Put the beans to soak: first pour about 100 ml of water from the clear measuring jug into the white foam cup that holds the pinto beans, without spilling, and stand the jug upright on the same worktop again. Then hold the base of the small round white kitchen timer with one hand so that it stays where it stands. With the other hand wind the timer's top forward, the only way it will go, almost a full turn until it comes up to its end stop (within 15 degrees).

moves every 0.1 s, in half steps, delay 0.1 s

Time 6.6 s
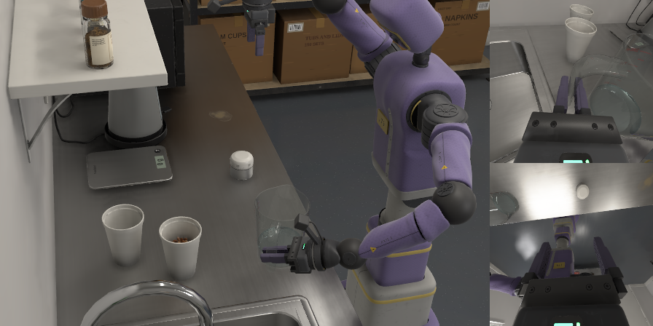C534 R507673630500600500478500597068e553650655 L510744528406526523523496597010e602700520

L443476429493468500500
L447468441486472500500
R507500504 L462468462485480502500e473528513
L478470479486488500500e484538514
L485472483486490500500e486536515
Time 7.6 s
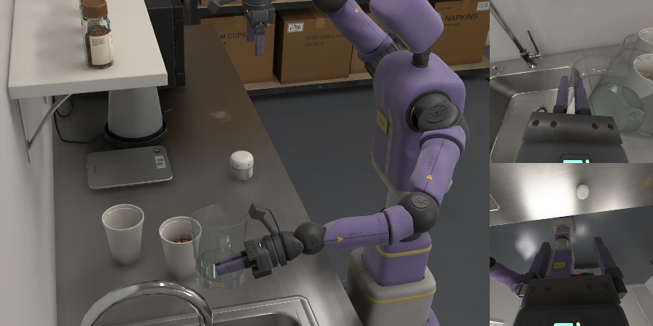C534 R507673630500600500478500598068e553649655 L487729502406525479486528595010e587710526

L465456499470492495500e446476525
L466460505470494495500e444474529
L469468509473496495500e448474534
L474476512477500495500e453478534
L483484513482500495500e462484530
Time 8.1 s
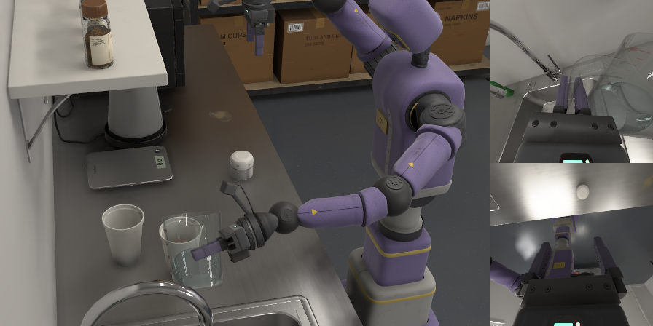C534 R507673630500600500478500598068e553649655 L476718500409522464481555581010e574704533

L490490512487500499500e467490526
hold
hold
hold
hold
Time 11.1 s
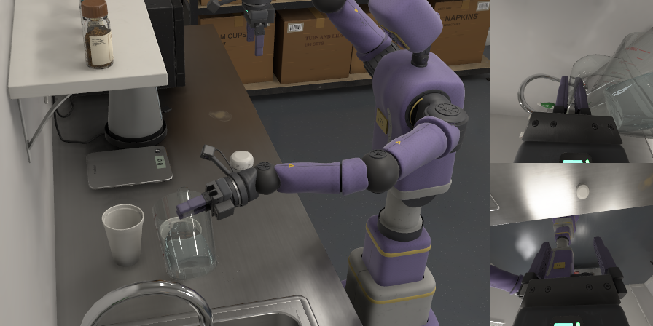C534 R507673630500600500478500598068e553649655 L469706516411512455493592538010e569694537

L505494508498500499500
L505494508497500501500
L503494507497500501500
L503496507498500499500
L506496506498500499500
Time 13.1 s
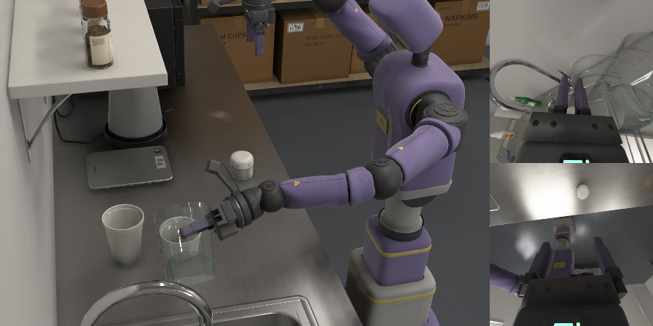C534 R507673630500600500478500597068e553649655 L471713507410519460488576563010e570697535

L508502495509500501500
hold
hold
hold
hold
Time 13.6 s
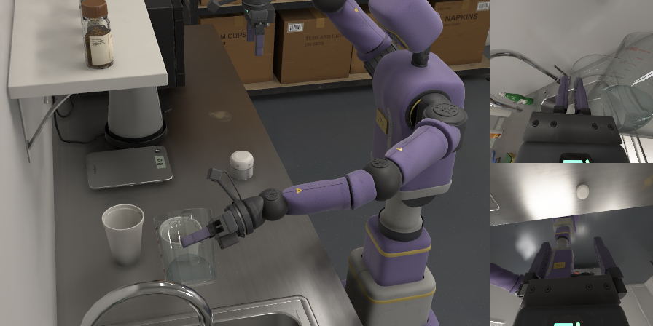C534 R507673630500600500478500598068e553649655 L472714504410520461486572569010e570697535

L509498508
L511498509
L509498508502500501500
hold
hold
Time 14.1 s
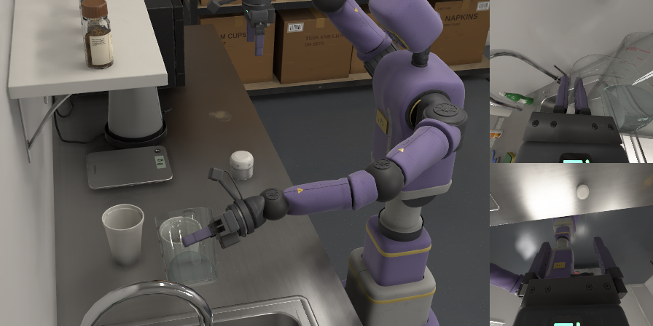C534 R507673630500600500478500598068e553649655 L473714504410520461486571569010e571698535

L514498504506500502500
L522502499512500503500
L528508497518500505500
L534514498525502506500
L538520500529504506500
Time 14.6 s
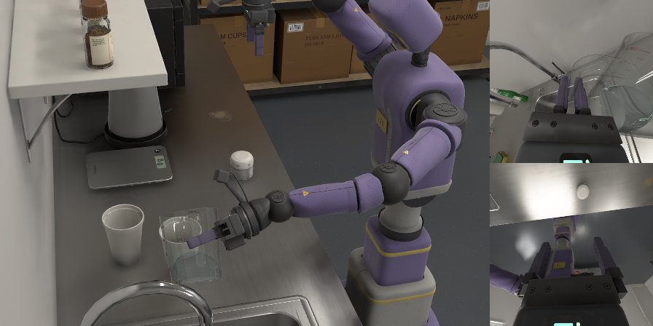C534 R507673630500600500478500598068e553649655 L476716503410522463485565575010e575698532

L538524503531504508500
L538532507533506507500
L537538512533508507500
L538542515532510506500
L538544519533510504500
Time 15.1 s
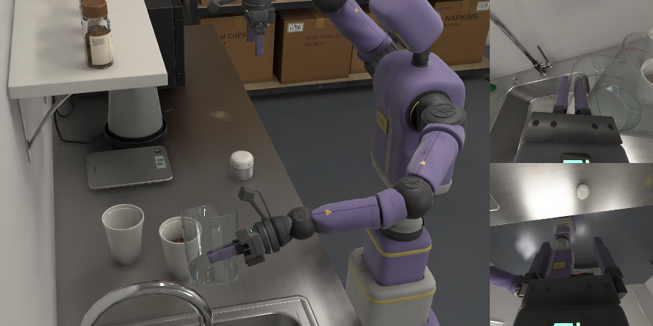C534 R507673630500600500478500598068e553649655 L485724503406525475486538591010e585702525

L538544526531512503500
L538544533531514503500
L541544540531516503500
L544540547529518502500
L550534560523522501500
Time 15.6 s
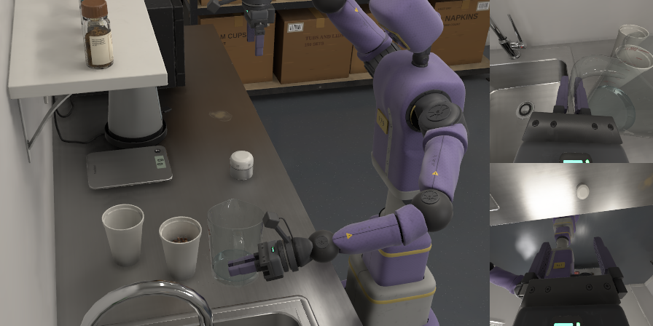C534 R507673630500600500478500598068e553649655 L495736510404527495498509600010e595708523

L557528571517528499500
L561520579510532499500
L564516583504532500500
L556518576503528499500
L546522562503524499500
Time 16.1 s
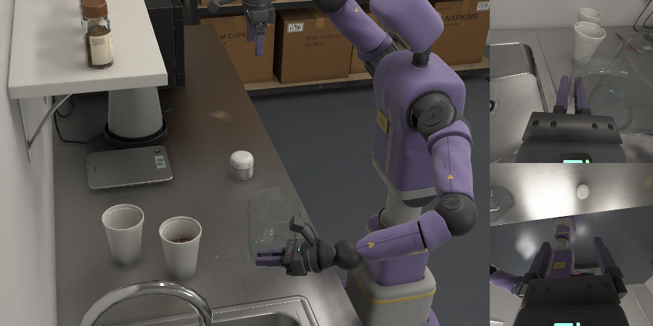C534 R507673630500600500478500598068e553649655 L510744528406526524524497597010e606708521

L532528544502518501500
L520530529502510501500
L510526518
L508520510501502498500
L506512506
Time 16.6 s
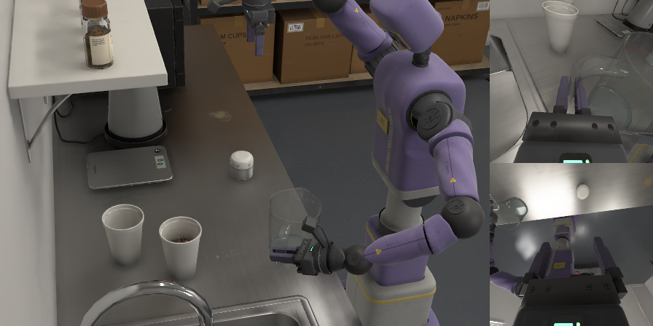C534 R507673630500600500478500597068e553650655 L517751538410526536537496593010e609710521

L504506505
L504502505503500499500
hold
hold
hold
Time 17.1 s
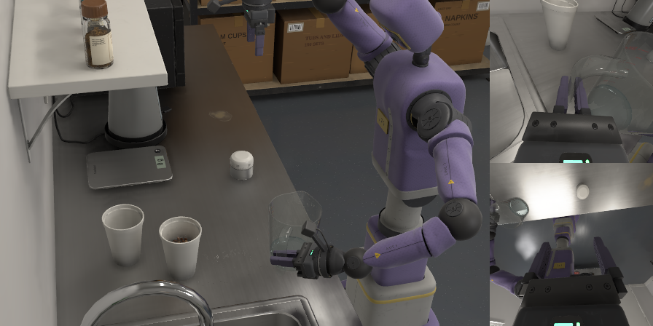C534 R507673630500600500478500598068e553649655 L518753538411526537537496593010e608711521

hold
L501498503
hold
hold
L502498501499500502524
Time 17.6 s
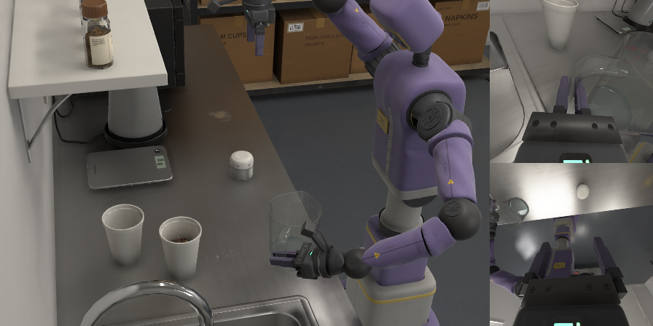C534 R507673630500600500478500598068e553649655 L517754538411527537537495593010e608711521

hold
hold
hold
L502498504
hold
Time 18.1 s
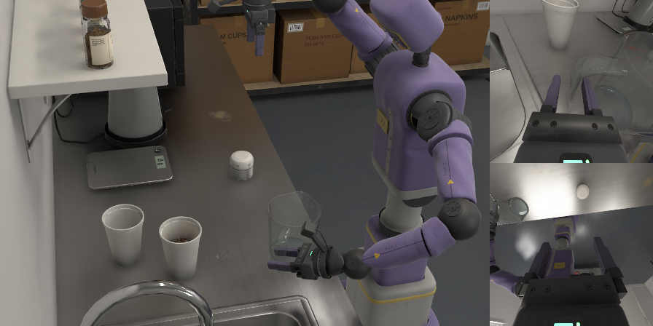C534 R507673630500600500478500598068e553649655 L517754538411526537537496593034e608711522

hold
L511496502
L521492497
L532488490
L544486487
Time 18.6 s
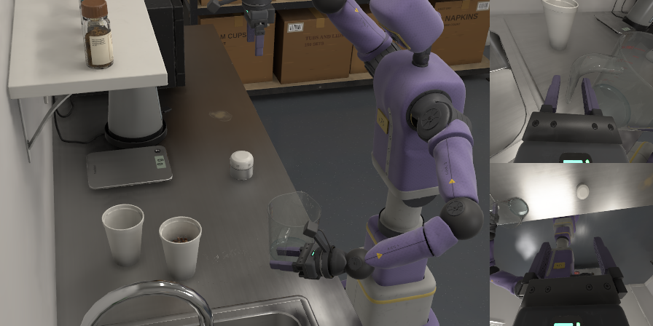C534 R507673630500600500478500598068e553649655 L519753537411526537537496593034e609710521

L547478485
L545466486
L525444490
L503424495498502499500
L486410515498504499500
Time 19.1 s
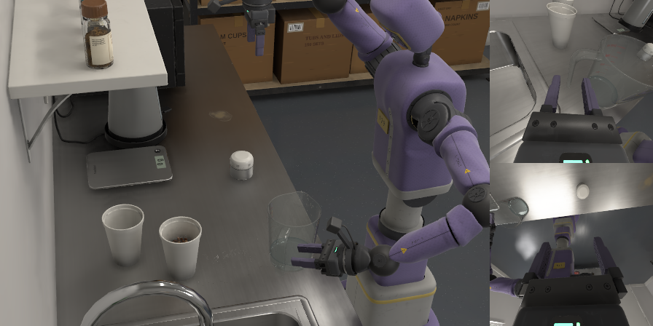C534 R508673630500600500478500598068e553650655 L529744532411526537537496593034e618700520

L478410538498504499500
R504504505500502500500 L480436547
R504508505500506500500 L487466544
R504510505500508500500 L491480541500502500500
R504510505500508500500 L491484541
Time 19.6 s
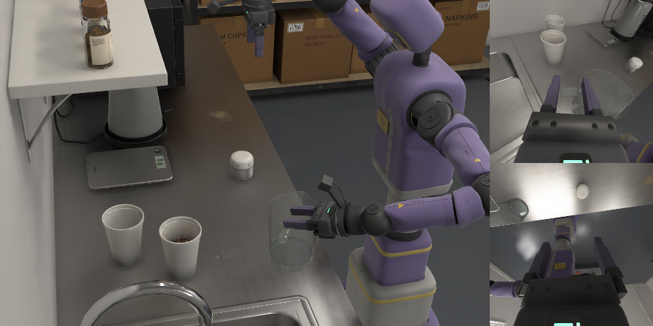C534 R507674631500600500480500598068e553649656 L524726541412528539539497592034e620695519

R504508505499508502500e492508509 L491484541
R503510507499508502500 L492486540
R503514507500510500500 L493490538498502499500
R503514507500512500500 L492492540
R501516506498512499500 L492494540
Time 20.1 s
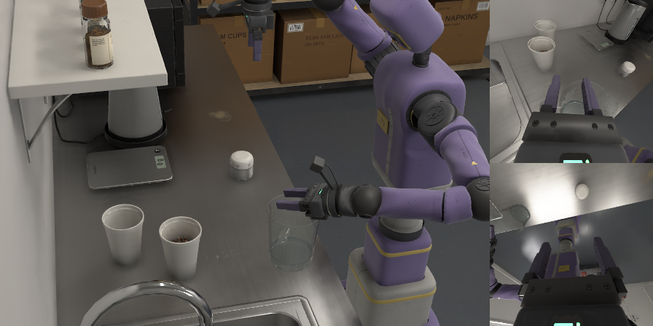C534 R507677631500600500488500599068e553650659 L521722551413528540541497591034e616697519

R501516506498512499500e489510510 L492494540
R503516507500512500500e489512510 L492494540
R503516507500514500500e493510507 L492494540499500502500
R502528508500524500500e490512515 L488496561497502501500e458530507
R498554511500544500500e485518528 L482500595e429550515
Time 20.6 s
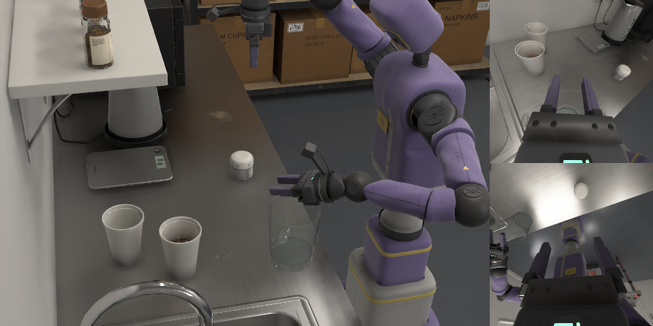C534 R507682632500600500501500600068e552651663 L518721561413528540541498591034e610702519

R495572516500558500500e479528537 L477506618500502500534e410570531
R495574518499560502500e480532535 L479514624500502500500e406578547
R497572517499558502500e481534530 L486524619e415574560
R499566513500556500500e482532522 L493532609497502501500e434576572
R500558512500550500500e482532517 L497534598497504501500e467614605
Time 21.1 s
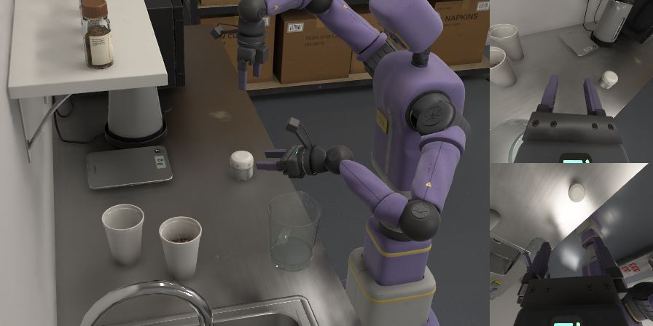C534 R505700635500600500549500587068e548658673 L512724591414529541543498590048e589719529

R500544507500538500500 L504532573e507632627
R501532506500528500500 L505528548e538618647
R502526504499522502500e490520505 L505524536e555596683
R501526506499522502500e489524507 L505520527e554558685
R500526507500522500500 L504514512498500499500e531518616
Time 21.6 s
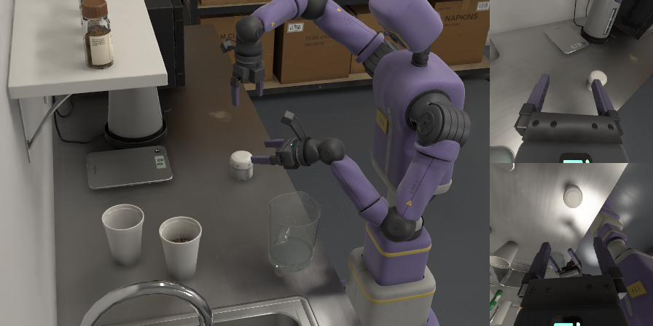C534 R504713637500600500576500565068e545663677 L511732610414530543544499590068e592750567

R501518503500516500500 Le508500543
hold
hold
hold
hold
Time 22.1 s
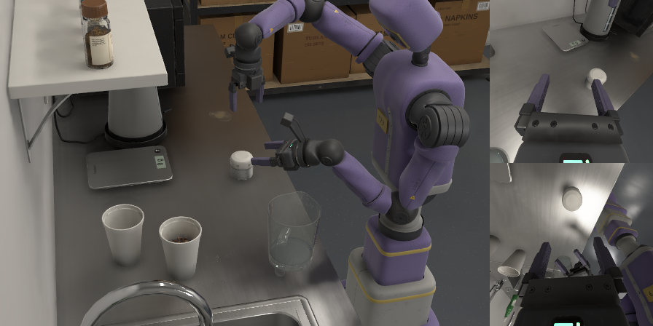C534 R504717638500600500583500556068e544665678 L511734611415531542544500590068e597752582

hold
R504498498
R507496497 L502498497
L503498495
hold
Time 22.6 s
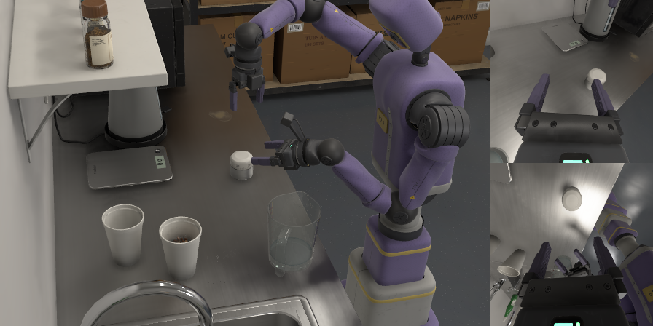C534 R504716638500600500583500556068e544665678 L511734611415531542544500590068e597752582

hold
R502512501500512500500 L501512513500508500500
R501526503500526500500 L501526529500516500500
R500538504500538500500e488526504 L499536539500520500500
R498548506500548500500e485532505 L501544548500524500500
